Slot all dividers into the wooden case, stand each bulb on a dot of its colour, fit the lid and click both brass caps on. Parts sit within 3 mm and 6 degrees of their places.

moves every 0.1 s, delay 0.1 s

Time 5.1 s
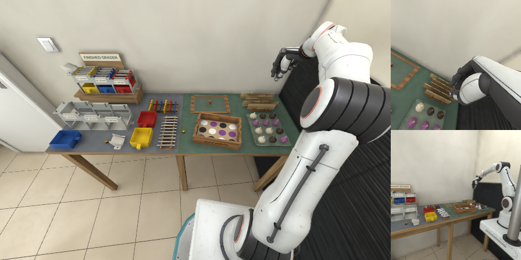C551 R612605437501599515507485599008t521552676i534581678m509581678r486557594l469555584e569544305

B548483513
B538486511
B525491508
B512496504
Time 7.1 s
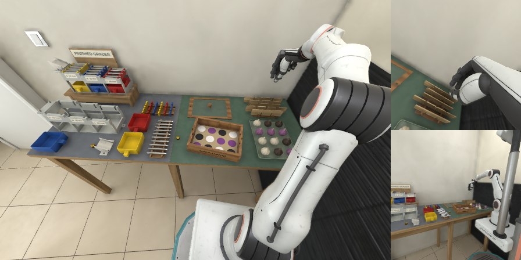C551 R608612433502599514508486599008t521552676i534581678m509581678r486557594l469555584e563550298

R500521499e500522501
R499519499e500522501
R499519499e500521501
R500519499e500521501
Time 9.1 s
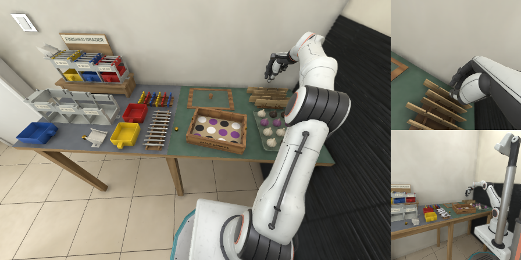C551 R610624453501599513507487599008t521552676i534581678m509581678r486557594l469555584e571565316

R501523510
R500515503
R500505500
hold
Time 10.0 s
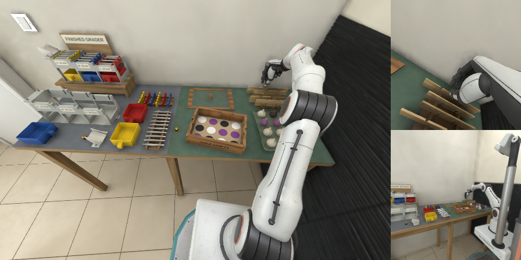C551 R610632456501599514507486599008t521552676i534581678m509581678r486557594l469555584e571568319

R501510497
R501513497
R500513498501500500500
R500512499
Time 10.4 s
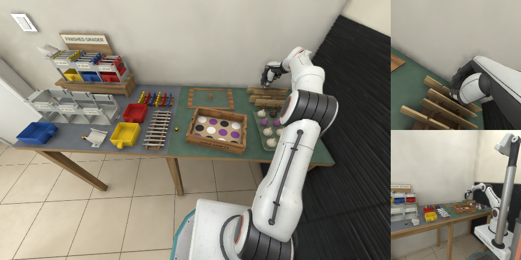C551 R610637456501599515507485599008t521552676i534581678m509581678r486557594l469555584e571567318

R500511499
R500509499
R499508499
R500504499
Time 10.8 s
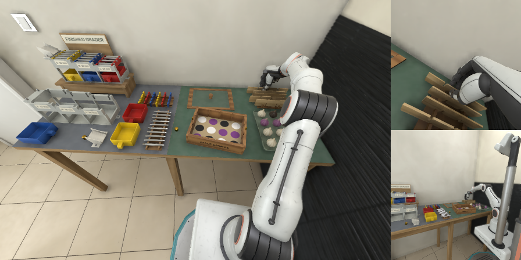C551 R610642456501599515507485599008t521552676i534581678m509581678r486557594l469555584e572568319

hold
Rt500501501i500497500m500497500
Rt500504501i500495500m500495500
Rt500504500i500495500m500495500
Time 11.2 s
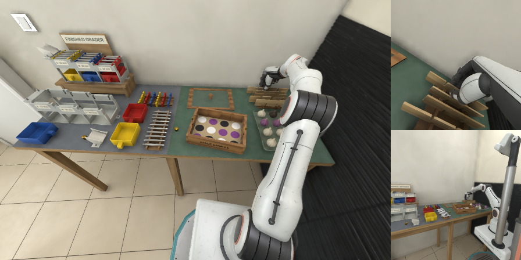C551 R610642456501599515507485599005t521553677i534580678m509580678r486557594l469555584e572568319

Rt500506500i500494500m500495500
Rt501507498i499497499m500498499r500500499
Rt502517494i498493497m500494496r500500496l501501497
Rt503527489i497489494m499489493l501501496
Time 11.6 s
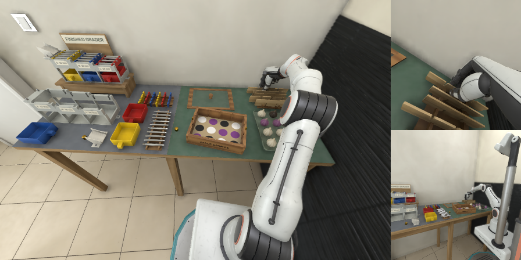C551 R610642456501599515507485599000t521555677i534577679m509577679r486557593l469555584e572568319

Rt503527489i497487494m499488493r500500496
Rt503527489i497486494m499487493r500500496l501501496
Rr500500496
Rr500501496l501501497
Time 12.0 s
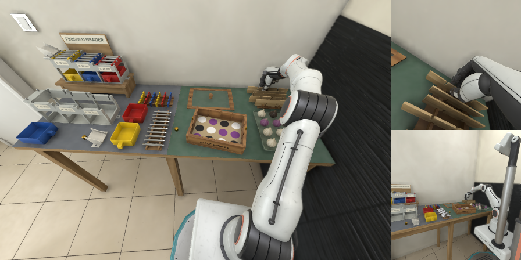C551 R610642456501599515508485599000t521557676i534577678m509577678r486557588l470557579e572568319

Rr500501496l500501497
hold
R499498499r499501496l500501497
R499492499
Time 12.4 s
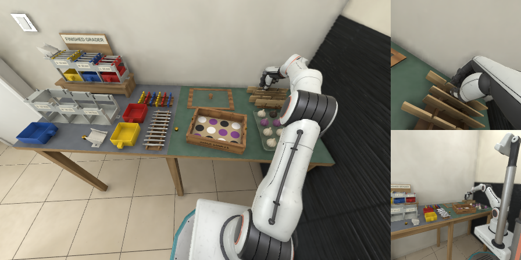C551 R610642456501599515508485599000t522557676i534577678m509577678r486558583l470558575e572568319

R500483499r499501497l500501497
R500469499
R499458498r500502498
R494454494
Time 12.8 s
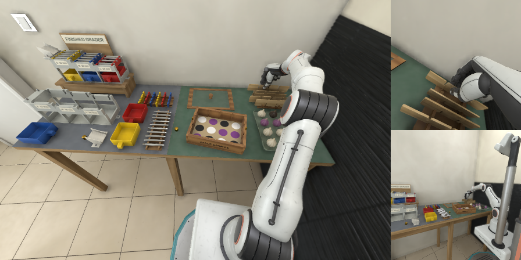C551 R610633456501599515507484599000t522557676i534577678m509577678r486559580l469559572e571566317

R487461488499500501500
R476475478499501501500
R467490469499502501500
R458496461500502501500
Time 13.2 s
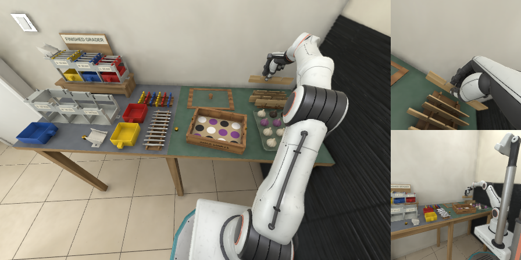C551 R603620449500599515509485598000t522557676i534577678m509577678r486560579l469559572e565554308

R454498457499502501500
R451499455498502501500
R450500453498502501500
R449500452498502501500
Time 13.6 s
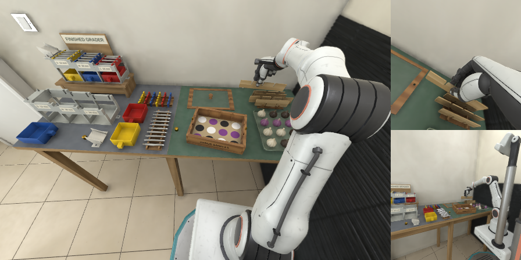C550 R583619430500599515513485598000t522557676i534577678m509577678r486560579l469559572e553539287

R449499452498502502500
R450499453498502502500
R450499453498502502500
R450500454497502502500
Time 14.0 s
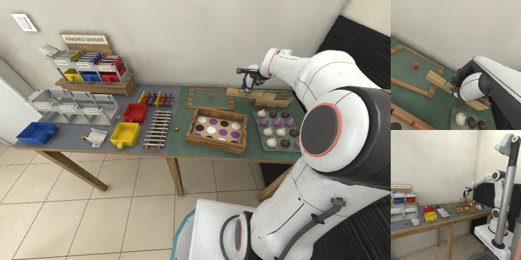C550 R561619410499599515517485597000t522557676i534576678m509577678r486560579l469559572e545533266

R448500452497502501500
R449499452498502501500
R449499452498502502500
R450499454497502502500
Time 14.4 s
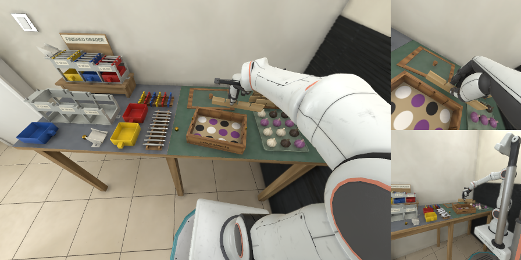C550 R540619389498599514521486597000t522557676i534576678m509577678r486560579l469559572e543532245

R450500455497502502500
R457500461498502502500
R465501468
R477505480
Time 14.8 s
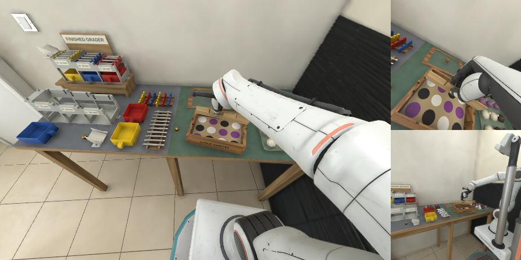C550 R520619371497599514524487596000t522557676i534576678m509577678r486560579l469559572e550535232

R488509490498500501500
R496508497
R499504499
R500500500499500501500
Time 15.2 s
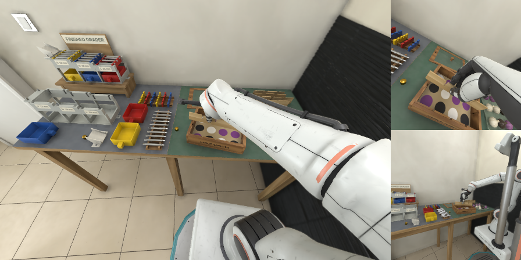C550 R515622366496599512525489596000t522557676i534577678m509577678r486560579l469559572e551535232

hold
hold
hold
hold
